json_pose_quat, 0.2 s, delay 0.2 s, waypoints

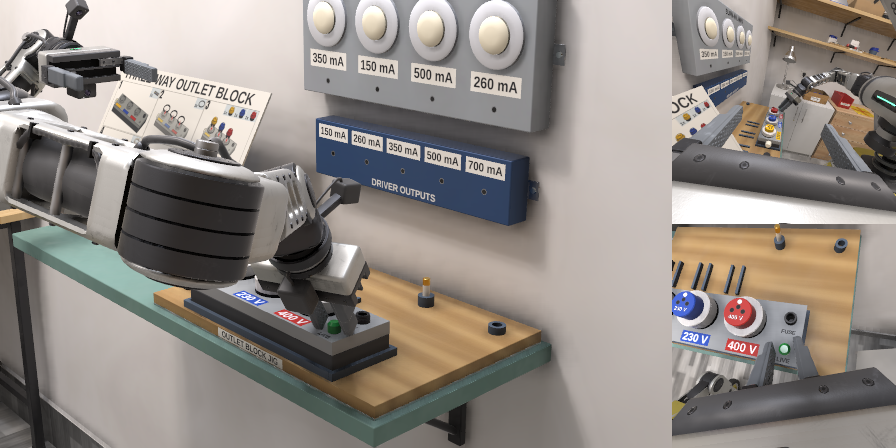R 396 -279 78, 52 24 -82, 42 -91 0, 26. L 386 207 294, 8 -99 -7, -100 -8 1, 110. Camera -225 -1053 506, 60 74 -30, 78 -63 0
{"right": {"position": [0.396, -0.279, 0.078], "rotation": [0.065, -0.933, -0.204, -0.291], "gripper": 0.026}, "left": {"position": [0.386, 0.207, 0.294], "rotation": [0.466, 0.540, -0.494, 0.498], "gripper": 0.110}}

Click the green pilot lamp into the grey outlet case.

{"right": {"position": [0.396, -0.279, 0.089], "rotation": [0.064, -0.934, -0.201, -0.289]}, "left": {"position": [0.386, 0.207, 0.293]}}
